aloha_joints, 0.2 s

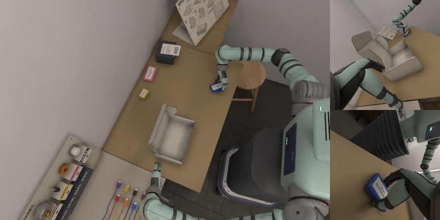R joints 17 64 -9 92 141 -109 -84, 405 -371 835, 29 19 -94, -55 83 0, 45, tips 13 9 105, 17 66 105, 4 67 105. L joints 55 35 -10 63 119 -103 -26, 601 201 930, -1 -28 -96, -29 92 -27, 81, tips 12 10 103, 17 -89 104, 4 -89 105. Torso joints 231. Base. Camera 480 263 1977, 16 -34 -93, -97 -25 -8
[0.964, 0.616, -0.166, 1.098, 2.078, -1.797, -0.446, 1.00, 0.012, 0.010, 0.103, 0.017, -0.089, 0.104, 0.004, -0.089, 0.105, 0.299, 1.114, -0.155, 1.597, 2.456, -1.909, -1.474, 0.56, 0.013, 0.009, 0.105, 0.017, 0.066, 0.105, 0.004, 0.067, 0.105, 0.231, 0.000, 0.000, 0.000]

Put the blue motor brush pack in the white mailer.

[0.965, 0.616, -0.166, 1.097, 2.078, -1.797, -0.445, 1.00, 0.012, 0.010, 0.103, 0.018, -0.088, 0.104, 0.004, -0.090, 0.105, 0.300, 1.114, -0.155, 1.597, 2.456, -1.909, -1.474, 0.38, 0.013, 0.010, 0.105, 0.018, 0.066, 0.105, 0.003, 0.065, 0.105, 0.231, 0.000, 0.000, 0.000]
